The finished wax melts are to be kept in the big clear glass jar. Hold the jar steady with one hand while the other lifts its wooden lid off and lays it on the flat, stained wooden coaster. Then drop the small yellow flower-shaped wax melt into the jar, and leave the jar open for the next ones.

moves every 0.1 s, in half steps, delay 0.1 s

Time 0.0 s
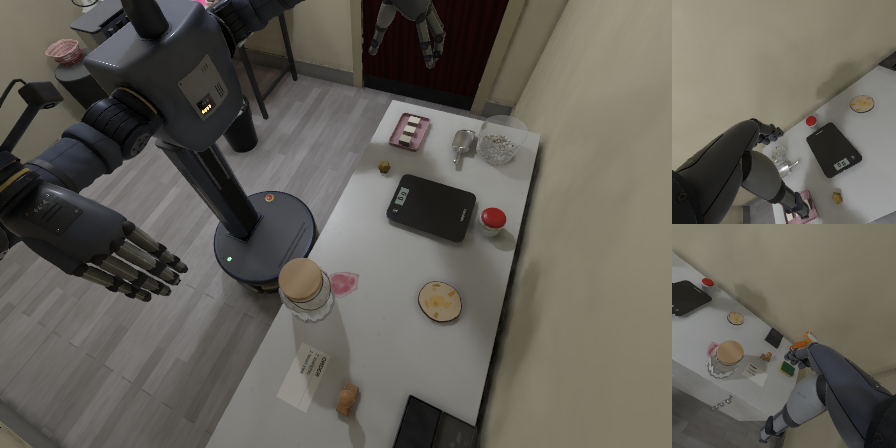C560 R426592294500600500590500457096t515488623i521606624m504606625r487607622l472604602e346598304 L524595397500600500410500543096t515512623i521394624m504394625r487393622l472396602e493584479

hold
R500506500 L500506500
R500520500e500520500 L500520500e500518500
R500536500e500536500 L500536500e500536500
R500546500e500546500 L500546500e500546500
R500548500e497546500 L500548500e501546502
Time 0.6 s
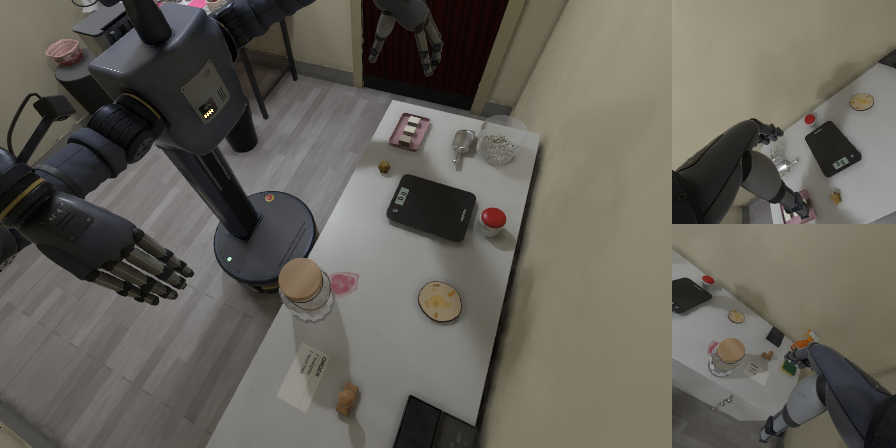C560 R426597294500600500590500457096t515488623i521606624m504606625r487607622l472604602e346602304 L523600397500600500410500543096t515512623i521394624m504394625r487393622l472396602e493588479

R500542500e500542500 L500544500e500544500
R498528501e503532500 L500528500e497534497
hold
L498500501
hold
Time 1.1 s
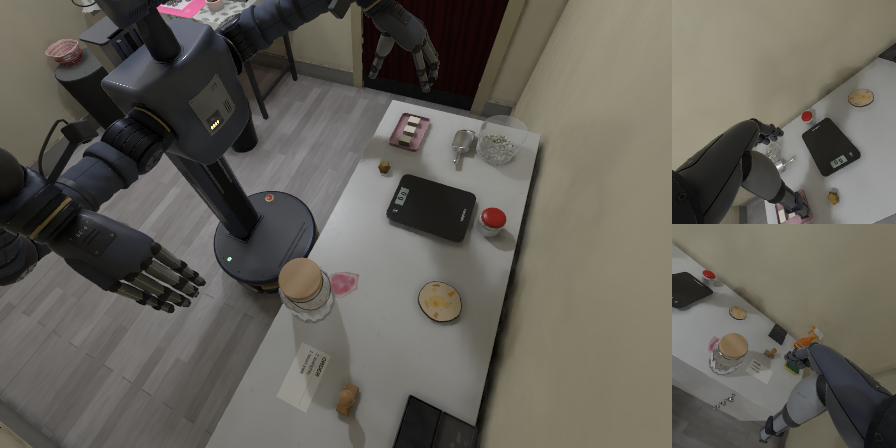C560 R426605294500600500590500457096t515488623i521606624m504606625r487607622l472604602e346611305 L524608397500600500410500543096t515512623i521394624m504394625r487393622l472396602e493598479

hold
hold
Li500499500
Lt500505498i500494497m500497498r500499500
Lt499512494i500487493m500490494r500494497l500497498
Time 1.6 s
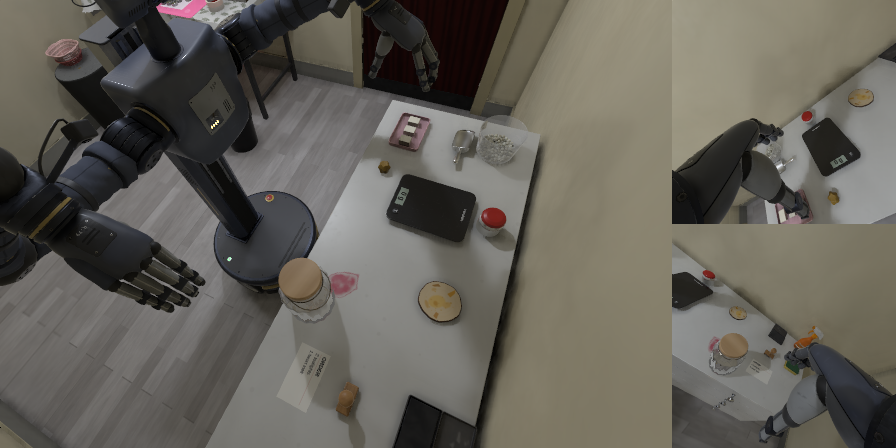C560 R426605294500600500590500457096t515488623i521606624m504606625r487607622l472604602e346611305 L524608397500600500410500543096t515512623i521394624m504394625r487393622l472396602e493598479

Lt499518489i500481488m500486491r500490494l500493495
Lt501519485i500481486m500480486r500481487l498485488
Lt499512490i500487488m500486489r500486489l498484486
Lt500506494m500491493
Lm500497497r500494494
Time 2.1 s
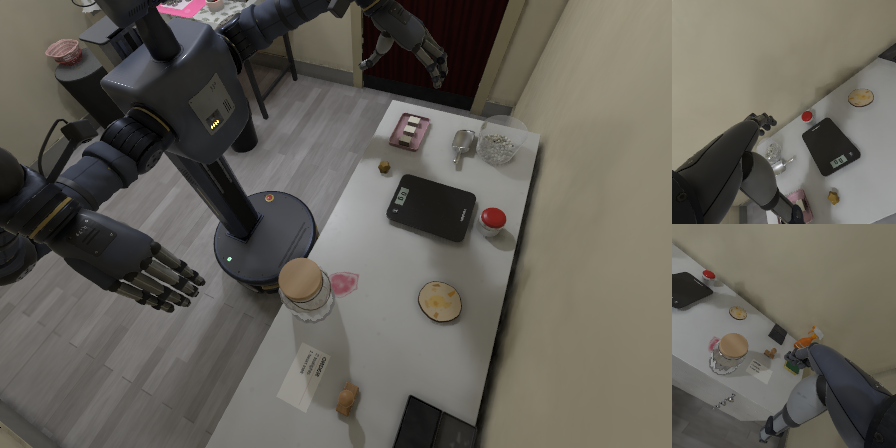C560 R426605294500600500590500457096t515488623i521606624m504606625r487607622l472604602e346611305 L523608397500600500410500543096t514535608i521372609m504372610r487374609l470380589e493598479

Li500499499l499496495
R503500500 L499502498498500501500
R507504502502498499500 L492508488494500502500
R515508505504496499500 L486518475488500505500
R522514507506492498500 L474532459481502511500
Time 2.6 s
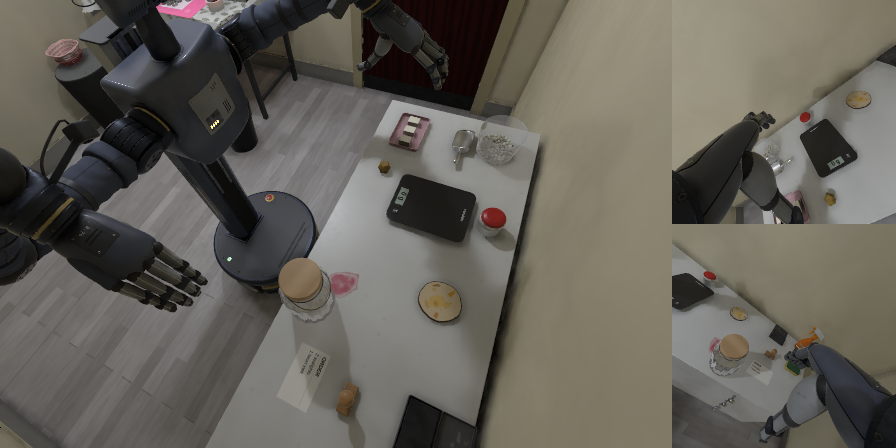C560 R427605294500600501591500458096t515488623i521606624m504606625r487607622l472604602e346611304 L522609395499600497410500543096t515536607i521370607m504370608r487369604l469376584e494598479

R531518508510490496500 L466542442475502514500
R540524510513488497500 L459550432469502516500
R547528512514486495500 L456552429466502516500
R553532515515484492500 L456556429465500518500e512552492
R554532516515484492500 L454556429466502519500
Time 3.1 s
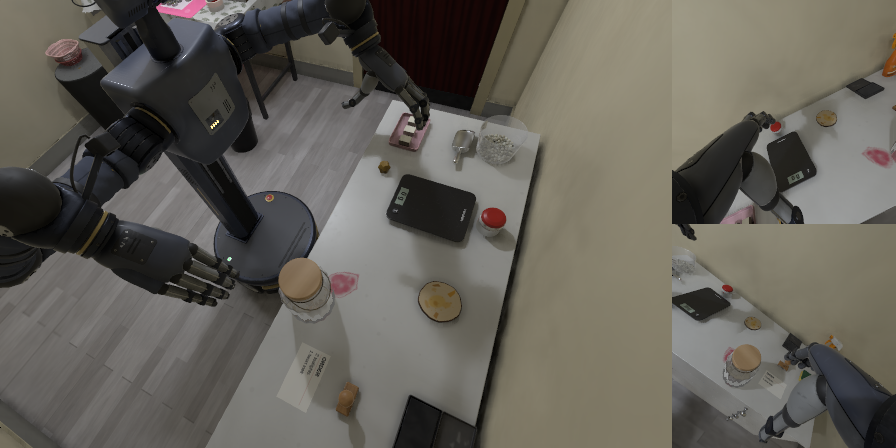C560 R437611297503599512595501468096t515488623i521606624m504606625r487607622l472604602e349611304 L512621378486595472410500544096t515536607i521370607m504370608r487369604l469375584e497609476

R554532516516484494500 L454556429466502519500
R554534516517482493500 L455558428465502518500
R556534515517482493500 L455560428465502518500
R556534515516484494500 L456562429465502518500
R556534515516484494500 L456564429465500518500
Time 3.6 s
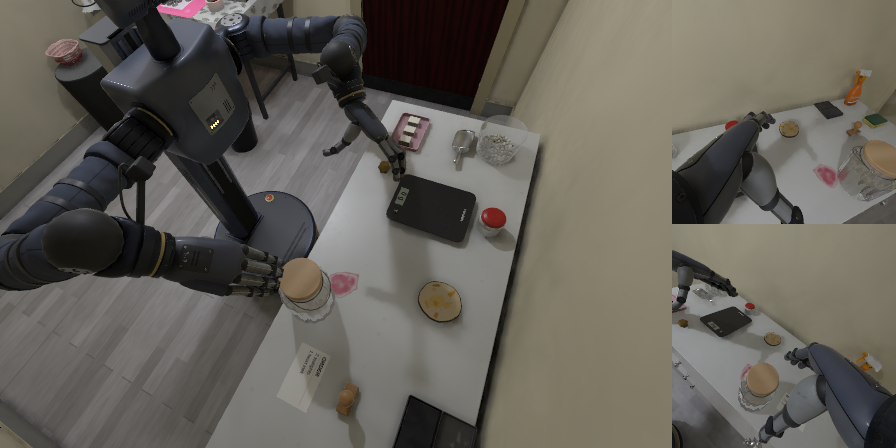C560 R452620302505596527599499484096t515488623i521606624m504606625r487607622l472604602e355611302 L499636357470578445411499546096t515536607i521370607m504370608r487369604l469375584e499626471

R553534515516484494500 L456566429466500519500e488582471
R549538513516484494500 L456568432466502519500e482586473
R542542511515484492500 L459570432465502518500e474594470
R532544509513486494500 L460574434465502518500e463604466
R522542507512488495500 L462574438465500518500e454606469
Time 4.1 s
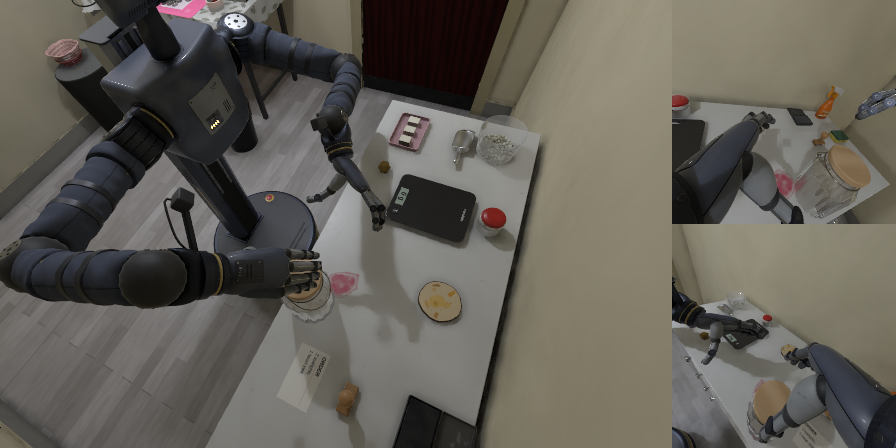C560 R465630306505591541600495499096t515488623i521606624m504606625r487607622l472604602e364612301 L488653338458551425412499548096t515536607i521370607m504370608r487369604l469375584e495649464

R514540504512490495500 L467572447469500516500
R508536501510492496500e504510499 L473568454472500514500
R503530500507492496500 L481560466476500513500
R501524502506494498500 L485552476482500510500
R500518500 L491538487488500505500
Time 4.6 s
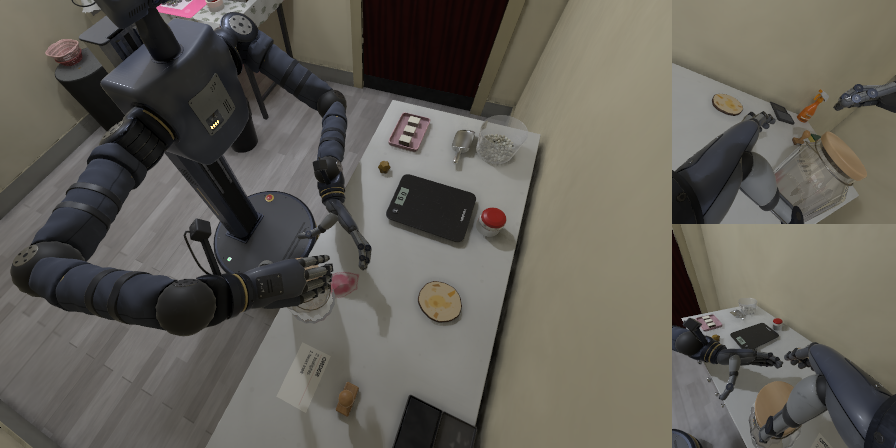C560 R468640307504587550599492507096t515488623i521606624m504606625r487607622l472604602e367615300 L480670325452525416413500549096t515536607i521370607m504370608r487369604l469375584e482673456

R500512500 L495524491494500502500
L497510497
R498502501
hold
hold
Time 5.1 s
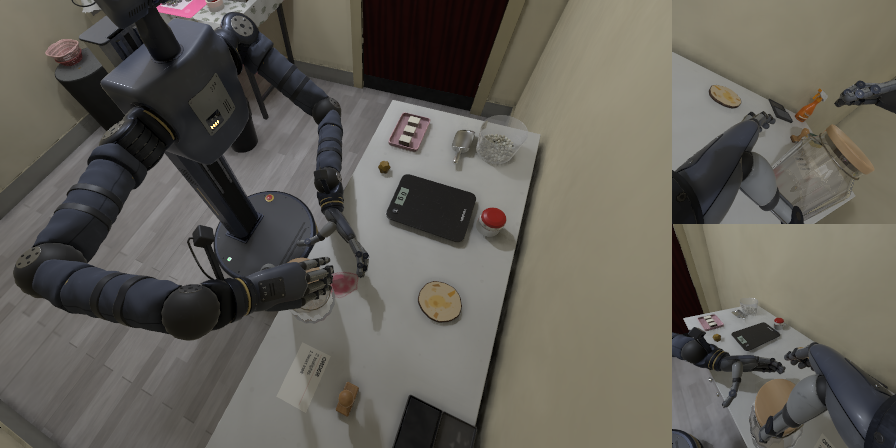C560 R468642307504586550599491508096t515488623i521606624m504606625r487607622l472604602e367617300 L479674323452521415413500549096t515536607i521370607m504370608r487369604l469375584e477678455

R498508501 L494504490t500495505i500506505m500505505r500505505l501504505
R497516500 L485508476
R494528500 L472510458m500505504e476502460
R494536500 L467510447t500498500m500501500r500502502e475494450
R497536500 L467510447t500493503i500504502m500502500e478488450
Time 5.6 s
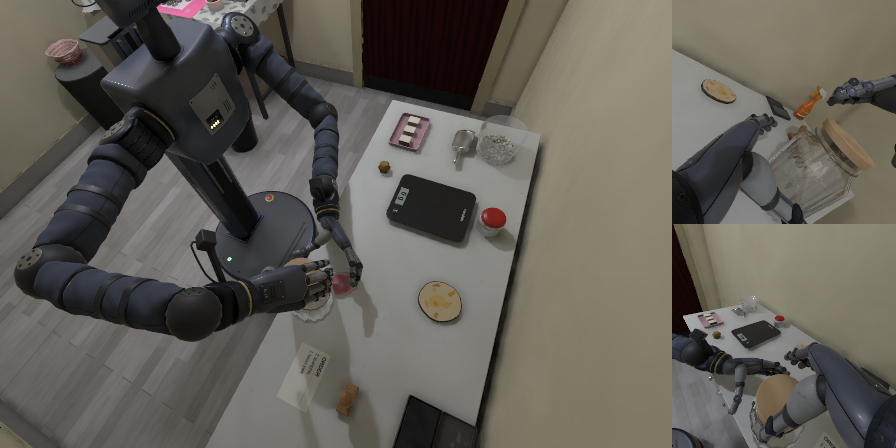C560 R467646307503586550599492508096t515488623i521606624m504606625r487607622l472604602e366618300 L475676317452521415413500549096t515532611i521376612m504375613r487374609l470379589e474678450

R497530500 L473508457t500499500i500501500m500500501e482488458
R498522501 L481506469t500497502i500503501m500502501e485490468
R501514502 L487502479t500493504i500505503m500503502e489492478
R501508502 L494500490t500491505i500506503m500504501r500502502l501502502e495494488
Lt500496502i500502501m500501500r500506504l501505505e499498496
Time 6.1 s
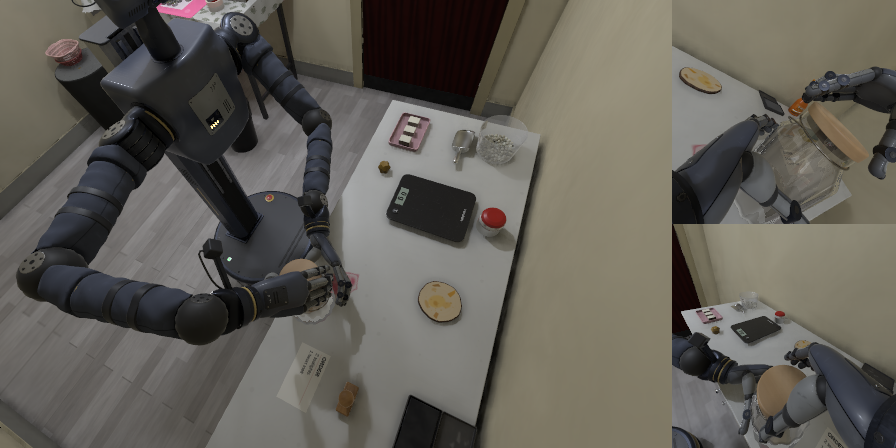C560 R467653307504586550599491508096t515488623i521606624m504606625r487607622l472604602e365620300 L469678308452521415413500549096t515525614i521382615m504378614r488375610l470380589e470676440

Lt500507496i500494497m500497499r500500499l500499499
Lt500510495
L499500498t500509495i500499501m500502503r500504503l501504504
Lt500504498i500510508m500511509r500511508l501511510
Li500512508m500512508r500511508l501511509
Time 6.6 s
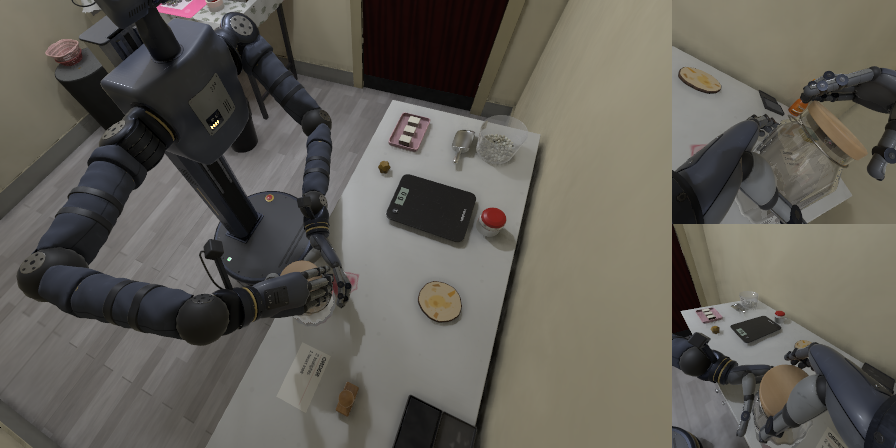C560 R467653307503586550599492508096t515488623i521606624m504606625r487607622l472604602e365620300 L469678307452521415413500549096t515532611i521379614m504378615r488379613l471383593e470675440

Li500512507m500512507r500507505l500505504
Lt500492505i500502501m500500499r500504502l500502502
Lt500486508i500504501m500500499r500503501l500502501
Lt501480509i500508502m500502499
Lt501483506i500509502
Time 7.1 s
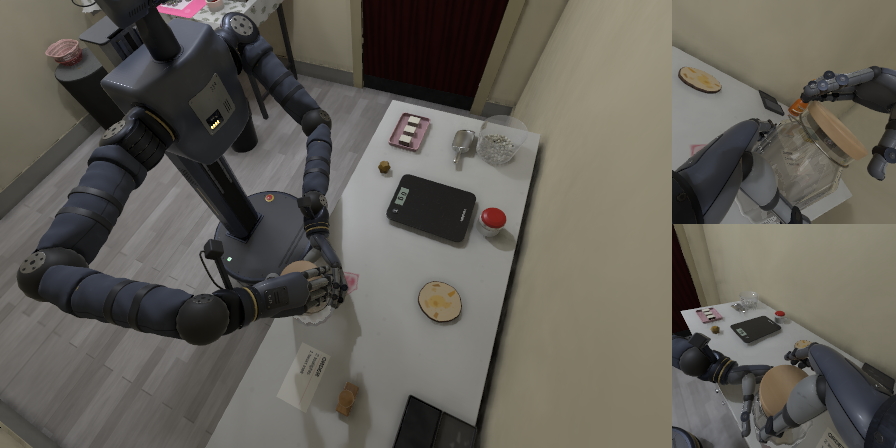C560 R467653307504586550599491508096t515488623i521606624m504606625r487607622l472604602e365620300 L469678307452521415413500549096t515522617i521390621m504388621r488390620l472394601e470675440

Lt501484505i500511504m500507502r500502502l499500500
Lt500485504i500511504r500504502l499500500
Lt500485504i500514505m500506503r500505501l499501501
Lt500484503i499516505m500508503r500505500l500501501
Lr500502501
Lr500505502
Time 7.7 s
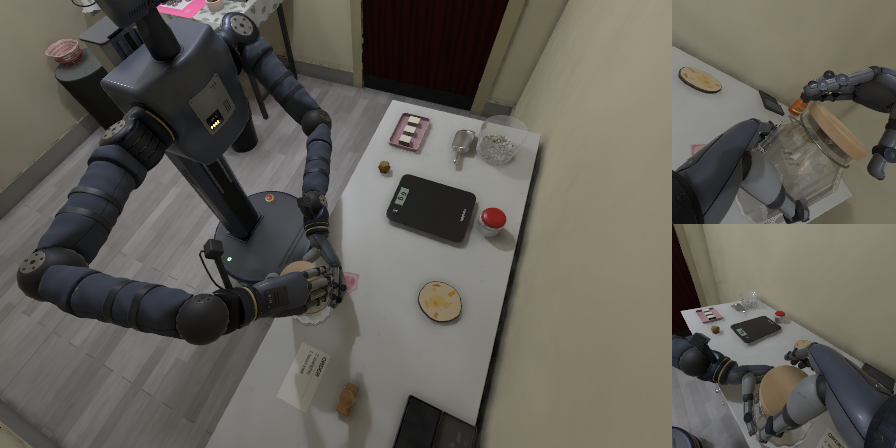C560 R467653307504586550599491508096t515488623i521606624m504606625r487607622l472604602e365620300 L469678307452521415413500549096t515514621i521391623m504391624r488393621l472398604e470675440

hold
Rt500504501i500496501m500496500r500496500l500497502 Lt500486502m500506501r500504501
R500500494t500512501i500488501m500488500r500488500l500491505
R501500489i500487501m500488500r500488500
Rt500505500i500496500m500490500r500490500l501492504
R500498497m500499500
R499498498t500511501i500497500m500499500r500499500 Lt499485503
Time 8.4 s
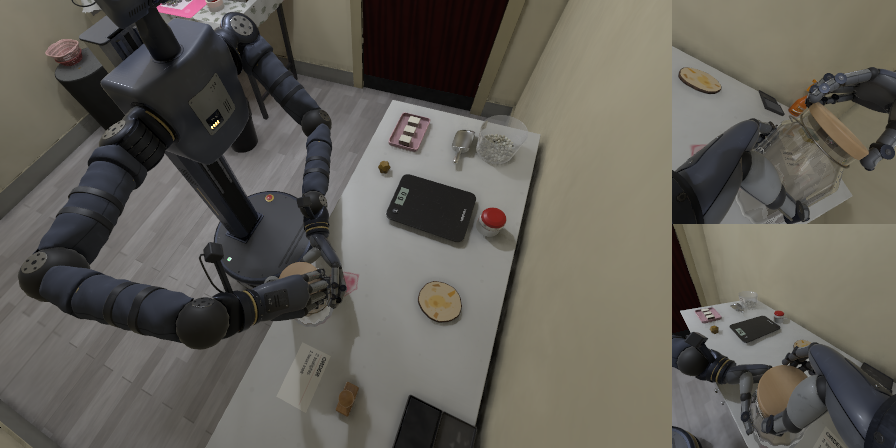C560 R467653306503586550599491508084t516496624i521594626m504596625r488594622l472595607e366620300 L469678307452521415413500549096t515514621i521391623m504391624r487394621l472399604e469675440

Rt499522502i500491501m500497500r500499500
R499492498t499527501i500488501m500493500r500497500
R500482500t498524500m500492500
R500472500t498523500i499488501m501490500l499501500
R500464500
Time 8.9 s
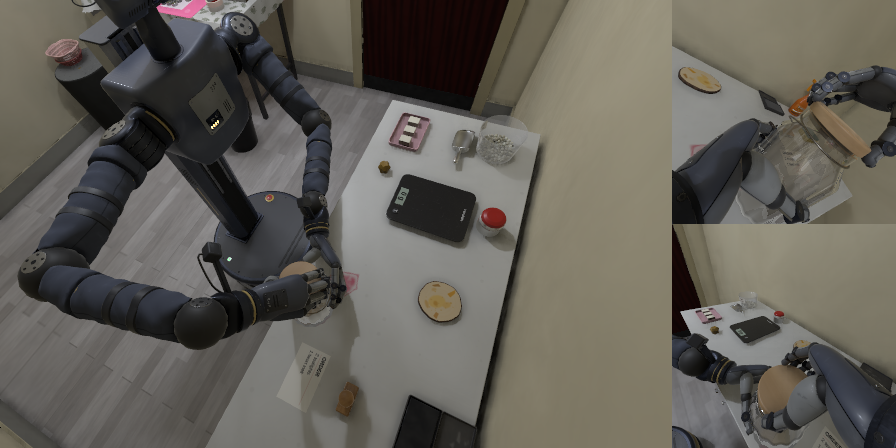C560 R467652306503586551599492508080t517500625i522593626m504598625r487595621l473591608e366620300 L469678307452521415413500549096t515515621i521391623m504392624r487394621l472399604e469675440

R506456500500504500500r501495501
R514452501500508500500i498490500
R533456501500510500500
R552466502500512500500e541474504 Lt499486503m500505501
R572486501500514500500e553476506
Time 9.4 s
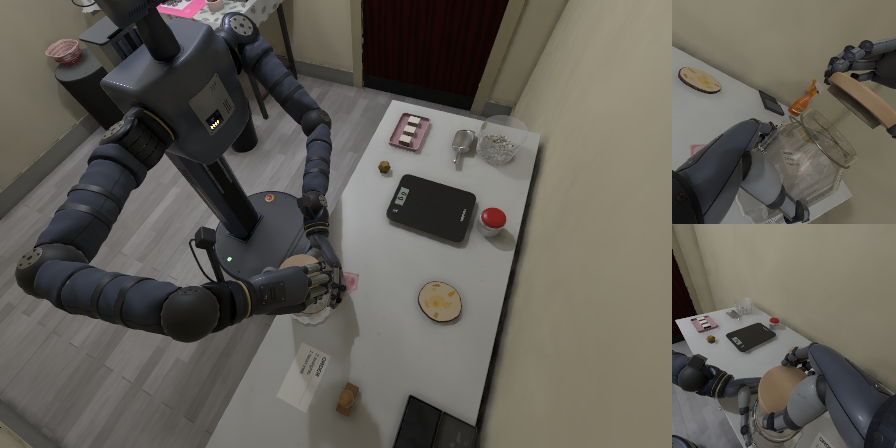C560 R470641306506586550600491503079t516500625i522592626m504598625r487595622l472592608e369617300 L469678307452521415413500549096t515515621i521391623m504392624r487394621l472399604e469675440

R585504500499516498500e563482508
R594514500500520500500 Li500514504
R601514500500524500500 Lt499487502
R603518500499526498500t498523500r502496500
R606518500499528498500 Lt499488502
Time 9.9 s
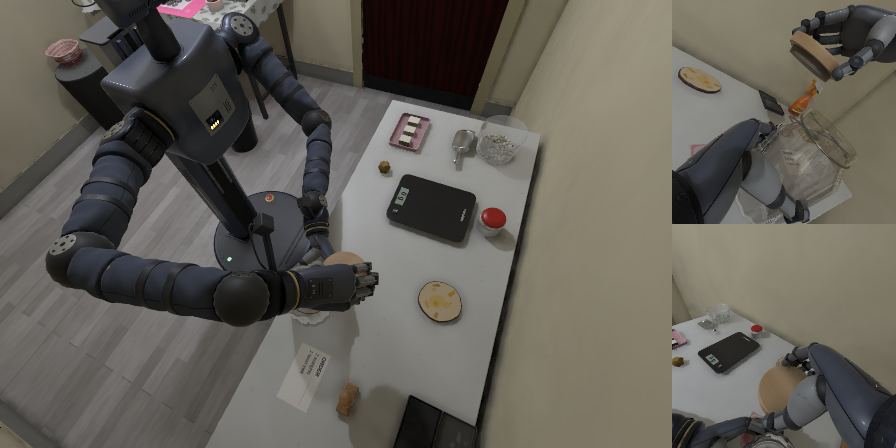C560 R494641306514586549599492487079t516500625i522592626m504598625r487595622l472592608e386612303 L469678307452521415413500549096t515515621i521392623m504392624r487394621l472399604e470675440

R606520500500530500500e584488532
R608520501500530500500
R606524500497532500500
R603534500497534500500
R596548501499536498500 Lt499487502r501504501
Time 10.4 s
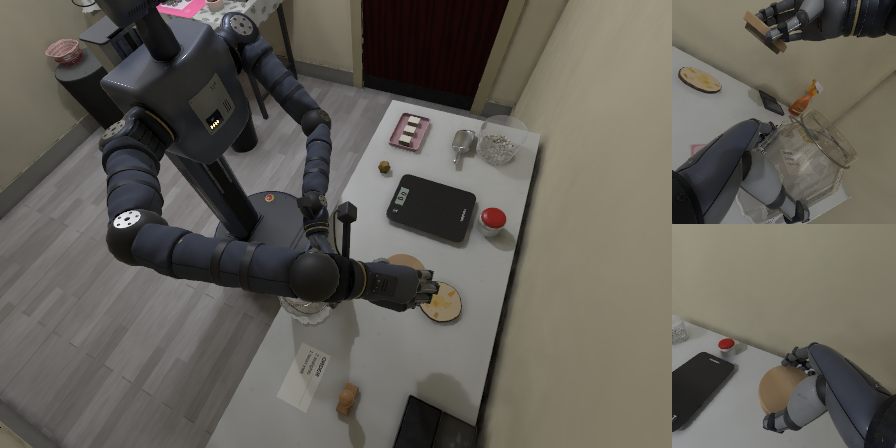C560 R522646305526586544592492461079t514500625i522592626m504598625r488595622l472592608e410611312 L469678307452521415413500549096t515515621i521392623m504392624r487394621l472399604e469675440

R586562501499536498500
R572578501499538498500e567526555
R557588501499540498500t500523500i499495501m501488500r501494501
R537586500499536498500 Li499515504r500505501
R521582500499532498500e530534525
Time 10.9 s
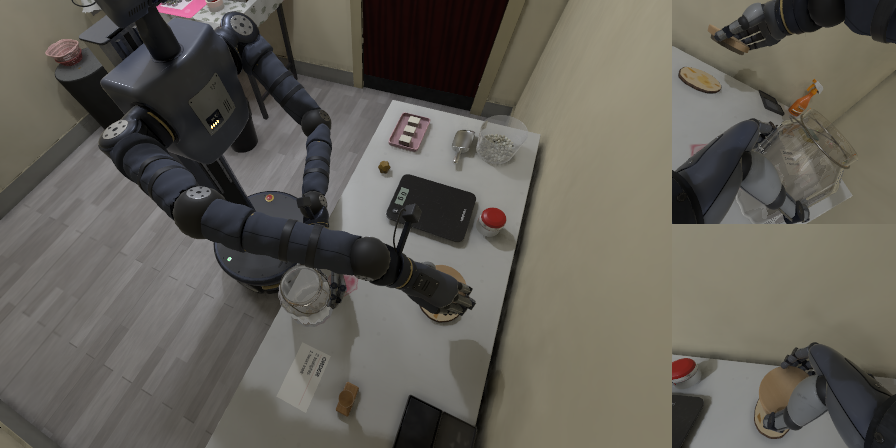C560 R544663305539586533574492434077t515501625i521587626m504598625r488596621l472592608e429618327 L469678307452521415413500549096t515515621i521392623m504392624r488394621l472399604e469675440

R510570499500528500500e519528518 Lt499486503i499516505
R503556503500522500500e512520511
R501538502497514500500
R498528501498508501500 Lt499485503i499514504m500502500
R497512500500504500500 Lt499487503i499513504r500503501
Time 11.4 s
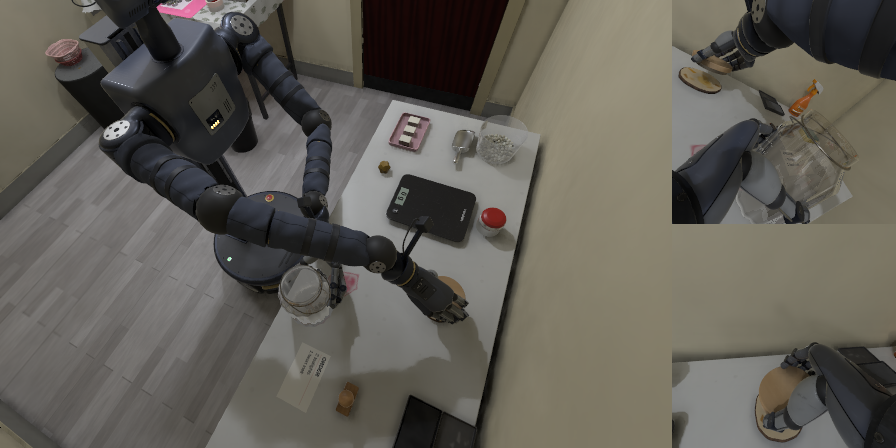C560 R547680305545586523558491419076t515501625i521587627m504599626r488596622l472592608e434624331 L469678307452521415413500549096t515516621i521392623m504393624r488395622l472399604e469675440

R497504500 Lt499488503i499512504m500501500
Lt499489502r500502501
L498500501t499490502m500500499
R500500500 Lt499491502i499510503
R500508500 Li499511503r500502501
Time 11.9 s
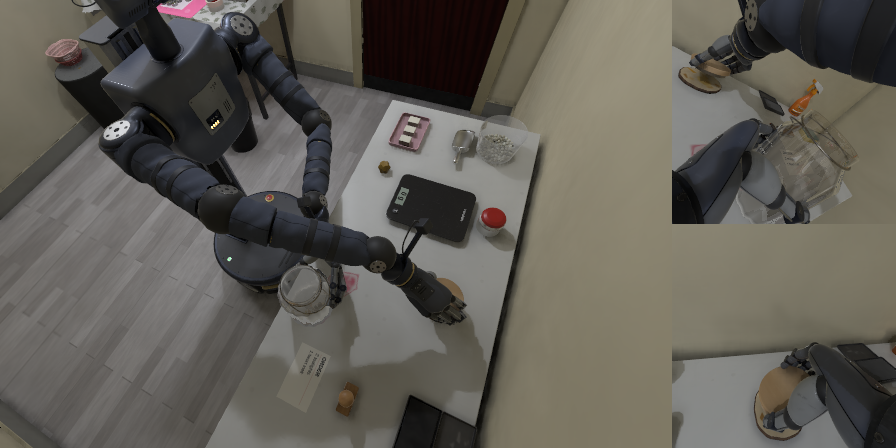C560 R547682305546586522557491418076t515501625i521587627m504599626r488596622l472592608e434624332 L469678307452521415413500549096t515516621i521391623m504393624r488395622l472399604e470675440

R500518503 Lt499489502i499512503
R500524503e500524497 Lt499487502i499514504m500504502r500501500
R500526500
R497524497
R500520500
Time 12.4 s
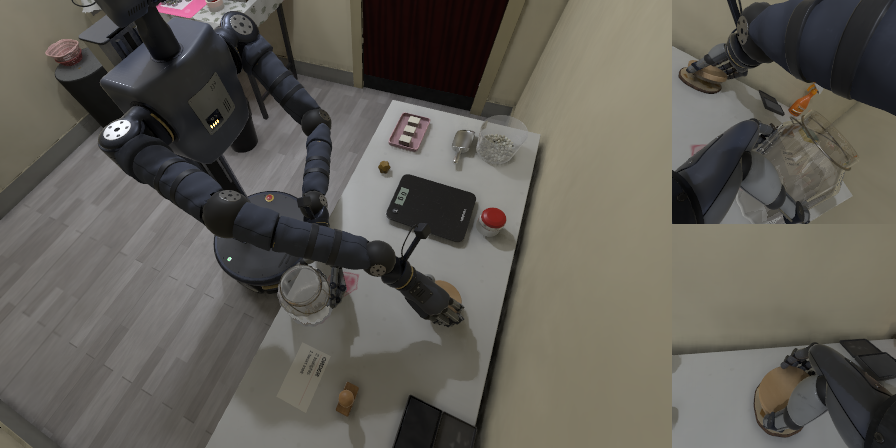C560 R547688305545586522557491418076t515501625i521587627m504599626r488596622l472592608e435629332 L469678307452521415413500549096t515516620i521391623m504394624r488395622l472399604e469675440

R500514500 Lt499489502i499513504r500502501
R500512500
Lt499490502i499512504m500502500r500501500
Lt499491502i499511503r500499500
Lt499494501i499510503m500501500
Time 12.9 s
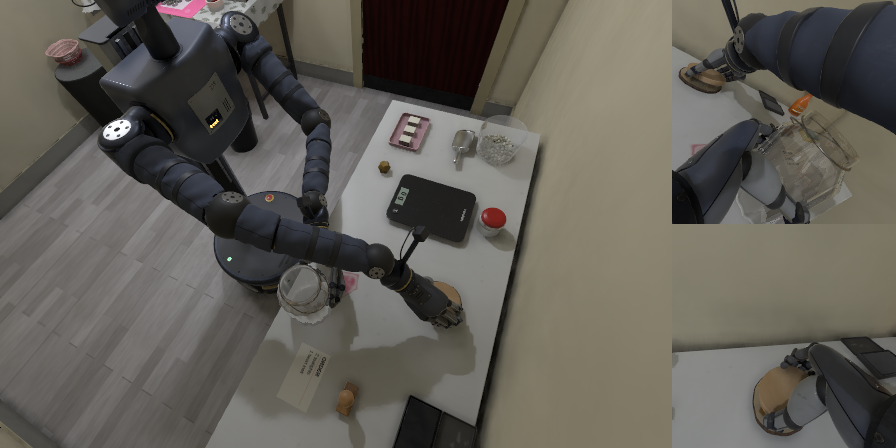C560 R547690305546586522557491418076t515501625i521587627m504598626r487596622l472592608e435631332 L469678307452521415413500549096t515517620i521391623m504394624r488395622l472399604e469675440

Lt499492501
Rt500517500i499498500m501491500r501496500 Lt500492502i500508503
Rt500506500i500499500m500497500r500499500 Lt500497501i500502501m500501500
Rt500499500i500501500m500501500r500501500l500501500 Lt500501500i500498499m500499499r500499499
R500506503t499498500i500502500m500502500r500502500l500502499 Lt500502499i500497499m500497499r500498499l500498499
R500502503t499497500i500504500m500503500r500503500l500503499 Lt500503498i500496498m500496498r500496498l500497498
R500494503t500496500i500505500m500504500r500504500l500505498 L505498509t500503498i500493496m500495497r500495497l500496497e511500509
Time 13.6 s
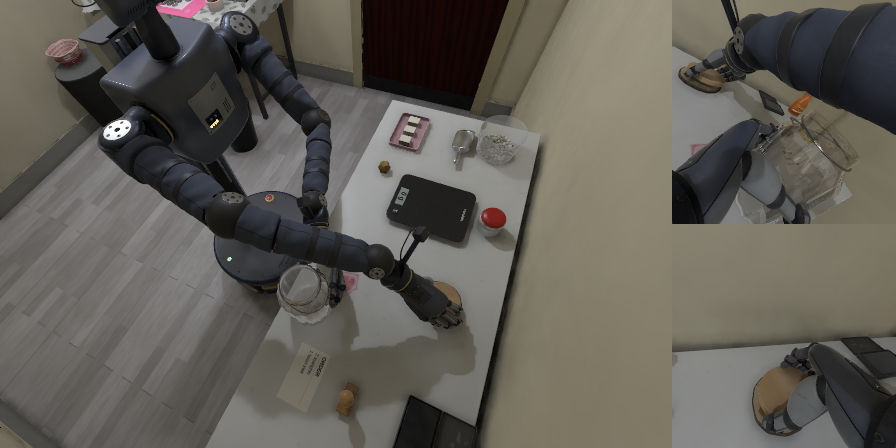C560 R547690305546586522557491418080t516499625i522588627m504600626r487598622l472592608e435631332 L469678307452521415413500549096t515520619i521390623m504393624r488394622l472398604e469675440

R500484503t500491499i500515498m500505500r500507500l500509496 L511494522t503510494i500485490m500488493r500487492l499485489e524496521
R500466500t500492499i499515498r500507500l500508496 L522490537t501507496i500491493e533494538
R500450500t500494499i499510498l500507496 L529486552t499503497i500493494m500492495r500491494l499488490e538494549
R496438498 L537482566502500499500i500498496m500497498r500496497l500496496e548486564
R492428491 L543476577506500495500i500498498l500497497
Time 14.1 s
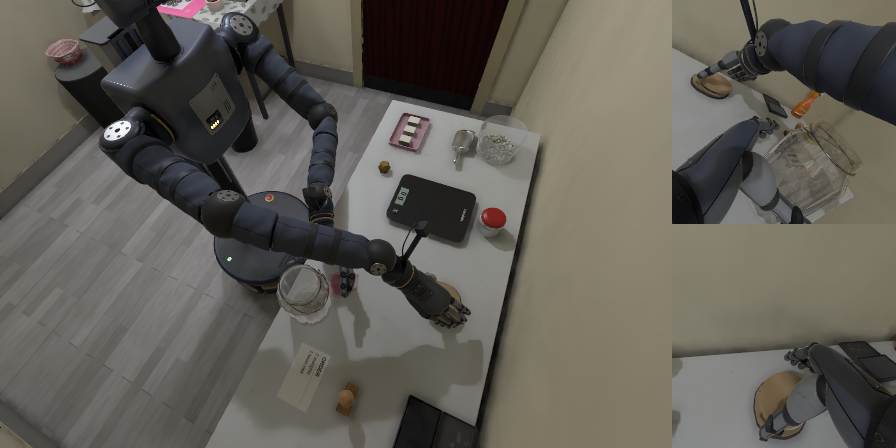C560 R547684305546586522557491418096t515489623i521605624m504606626r487606622l472601604e434627331 L473676314452521415413500549096t516528614i521380616m504380616r488380613l472384594e475674447

R482420476 L548468585518502490500
R471418461 L549464590528504483500
R460422448 L548458591533504479500e574372576
R453432440 L545454588534504478500e559364573
R452436436 L544448587534502478500e542360567
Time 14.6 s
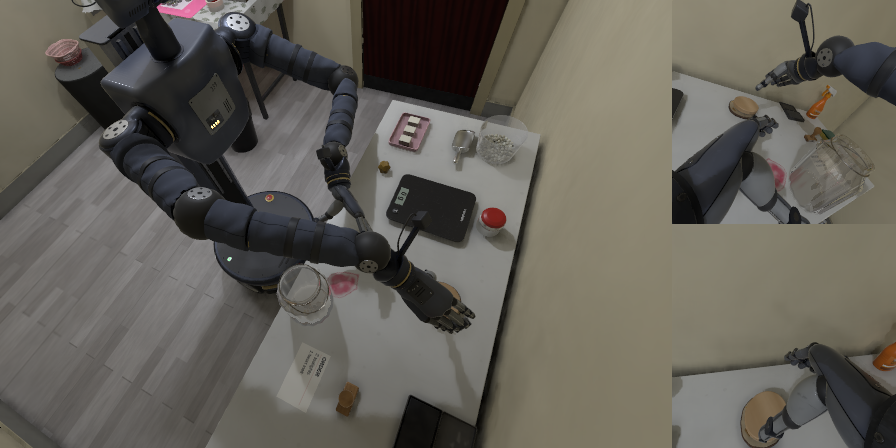C560 R542663297545586522557491418096t515488623i521605624m504606626r487607622l473601604e427616324 L486668337455541421413501550096t514527614i521378614m504379615r488378612l472383592e493656467

R450440434 L543446585533502479500
R450440434e466476477 L544446587533504479500
R452440436 L544450587535504480500
R457444442 L544458589535504480500
R462452448 L545468591535504480500
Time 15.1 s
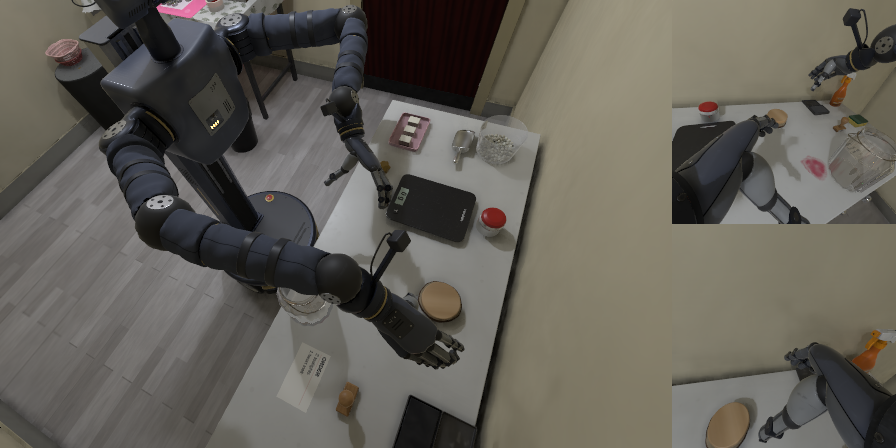C560 R529647280546586522557491418096t515488623i521605624m504606626r487607622l473601604e417610317 L498656361464569438414502551096t514527614i521378614m504379615r488378612l472383592e499624484

R470460457 L546480592534504478500e488448556
R475468466 L546492592533504479500e487460552
R482476476 L546506592533502479500e487472549
R487484482 L546518592534502481500e487480543
R493492492 L544532587534504481500e489488539
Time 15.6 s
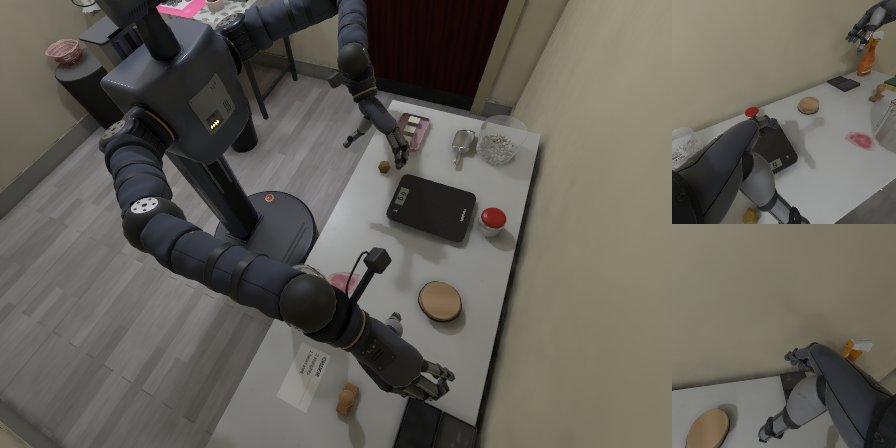C560 R521637269545586522557491418096t515488623i521605624m504606626r487607622l473601604e414609316 L510653386478590462416502554096t514527614i521378614m504379615r488378612l472383592e496612499

L540546579533504479500
L531560563531502481500
L522566547528502483500
L512562526522502486500
L505556512519500489500
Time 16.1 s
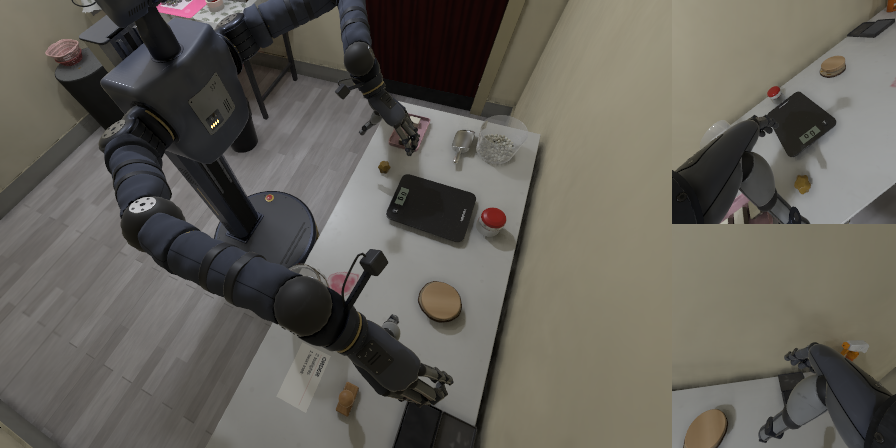C560 R520636269545586522557491418096t515488623i521605624m504606626r487607622l473601604e414609315 L520666406494599490417500556096t514527614i521378614m504379615r488378612l472383592e495612506

L500542503512500492500e506504479
L500528500506500495500e502498487
L500514500e502502493
R500498500
hold
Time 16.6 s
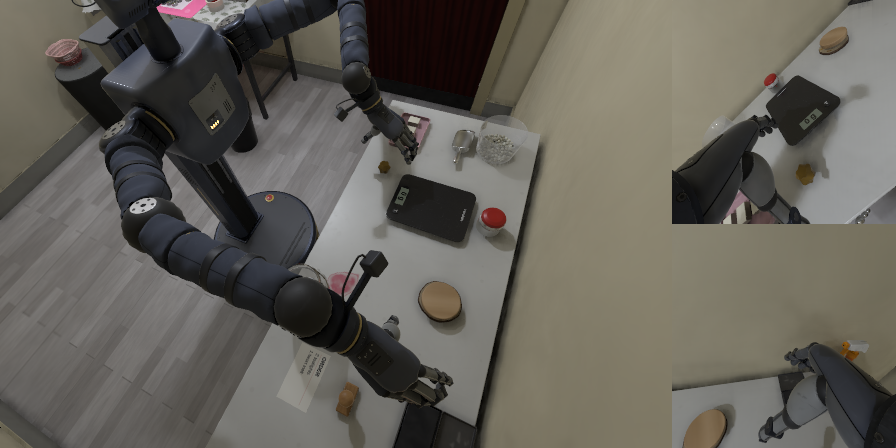C560 R520636268545586522557491418096t515488623i521605624m504606626r487607622l473601604e414609315 L521676408500600500417500556096t514527614i521378614m504379615r488378612l472383592e496613502

hold
L500516500t501497502i500505504m500503503r500504503l500505504
L501532502t501489507i500513508m500511508r500512508l500512509
L500550503t501488508i500514509m500512508r500512508l500511508
L501556502i500513507m500513506r500512506l500511507
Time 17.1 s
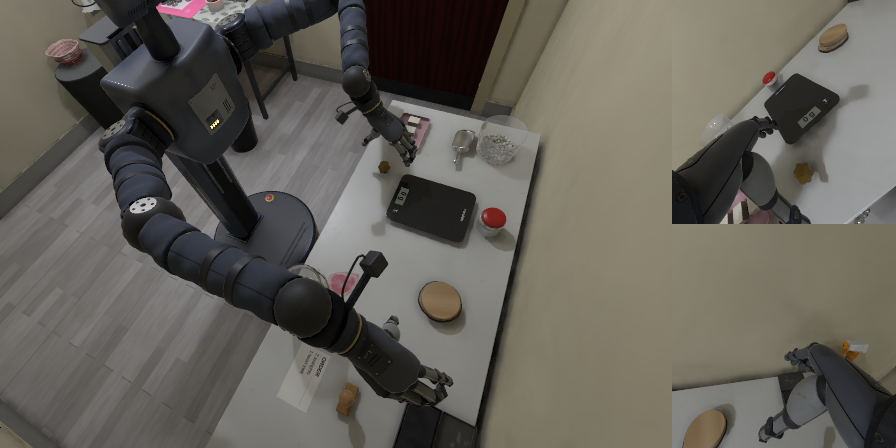C560 R520636268546586522557491418096t515488623i521605624m504606626r487607622l473601604e414609316 L521680408500600500417500556096t515523617i521384618m504382619r488383615l472390598e496615502

L500554500t500495502i500514504m500513503r500513503l500511505
L500544500t500490503i500513502m500512502r500512501l500511505e503516492
L500534500t500487502i500510500m500512500r500513500l500508503
L500522500500500500500t500491502i500511500m500512500r500512500l500510502
L498512501t500493500i500512500m500512500r500513500l500507501
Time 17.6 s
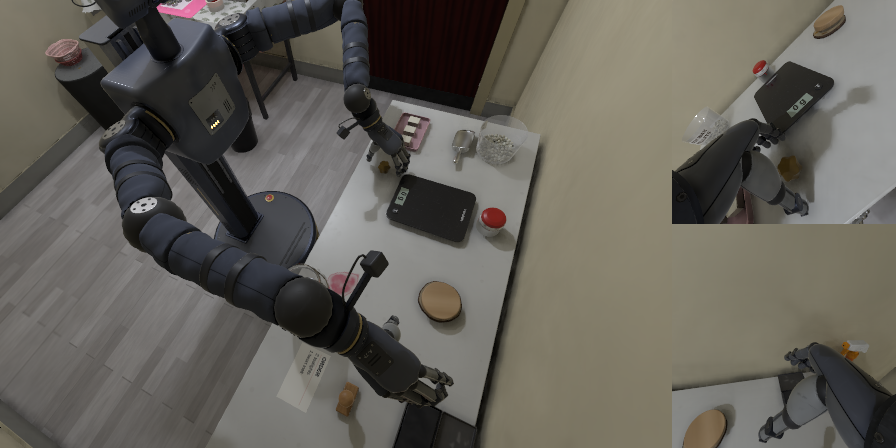C560 R520636268545586522557491418096t515488623i521605624m504606626r487607622l473601604e414609316 L521692408500600500417500556087t515507624i521406625m504403625r488404621l473409608e497621500

Lt500489500i500510500m500511500r500506500l500504500
Lt500489500i500504500m500505500r500505500
Lt500489500i500502500m500504500r500504500
Lt500497500i500504500
Li500501500
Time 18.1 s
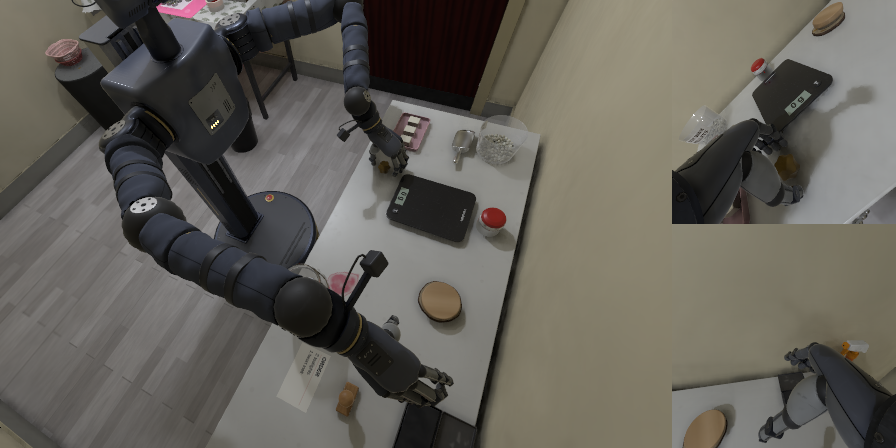C560 R520636268546586522557491418096t515488623i521605624m504606626r487607622l473601604e414609316 L521694408500600500417500556059t515491625i521418625m504417625r488417621l473416609e498622500

Lt500493500i500507500m500507500r500507500l500507500
Lt500489500i500512500m500512500r500512500l500512500
Lt500489500i500512500m500512500r500512500l500512500
Lt500489500i500513500m500512500r500512500l500512500
Lt500489500i500506500m500505500r500505500l500505500
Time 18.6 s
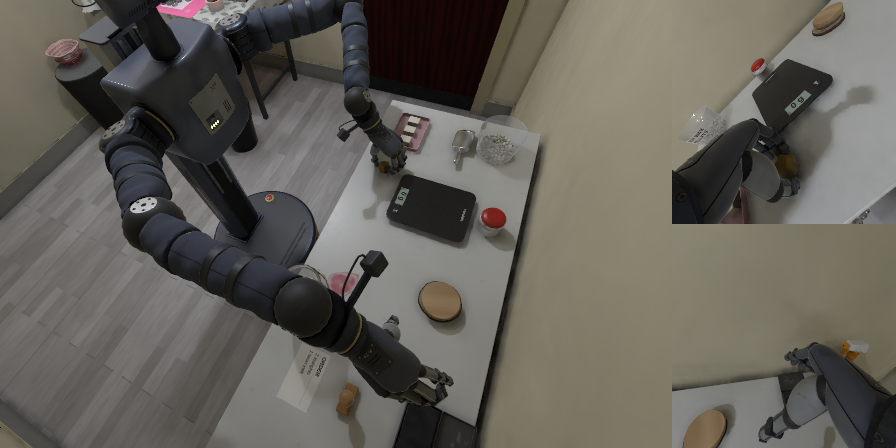C560 R520636268545586522557491418096t515488623i521605624m504606626r487607622l473601604e414609316 L521694408500600500417500556036t515481625i521430626m504429625r488429622l473427609e498622500

Li500505500m500505500r500505500l500505500
Lt500495499i500504499m500502499r500506500l500505500
Lt501489496i500508497m500504498l500505500
Lt501483494i500511496m500506497
Li499509497m500505498
